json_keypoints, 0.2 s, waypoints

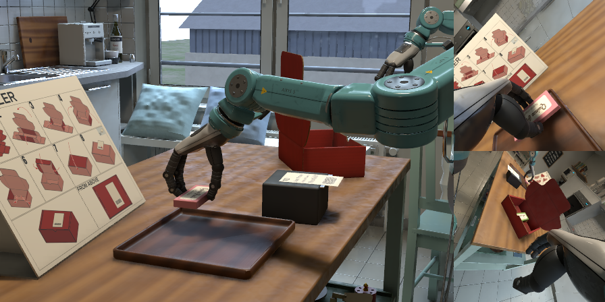R 371 -414 1025, 14 -10 -99, 57 82 0, 55, tips 15 12 125, 21 81 126, 4 82 125. L 545 457 921, 0 0 -100, -99 -14 0, 40, tips 15 -20 124, 21 -75 125, 4 -76 125. Base. Camera -14 1496 1253, 42 -88 -21, -90 -43 0
{"right": {"points": [354.4, -402.4, 1143.1, 349.5, -445.0, 1024.8, 392.7, -383.4, 1024.8], "thumb": [14.9, 11.5, 124.6], "index": [21.2, 81.5, 125.9], "middle": [4.2, 82.0, 124.9]}, "left": {"points": [544.1, 457.3, 1040.8, 514.9, 452.8, 920.8, 574.2, 461.2, 920.9], "thumb": [15.1, -20.3, 124.2], "index": [21.3, -74.7, 125.4], "middle": [4.0, -75.7, 125.1]}, "base": [0.0, 0.0, 0.000]}

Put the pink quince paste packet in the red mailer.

{"right": {"points": [354.4, -402.5, 1143.0, 349.5, -445.1, 1024.8, 392.7, -383.4, 1024.7], "thumb": [15.0, 11.5, 124.7], "index": [21.2, 81.7, 125.9], "middle": [4.3, 82.1, 124.9]}, "left": {"points": [533.3, 437.7, 1083.4, 511.2, 435.2, 963.3, 556.1, 439.5, 963.5], "thumb": [16.5, -38.0, 120.4], "index": [20.3, -62.2, 123.2], "middle": [4.2, -70.4, 123.7]}, "base": [0.0, -0.1, 0.000]}
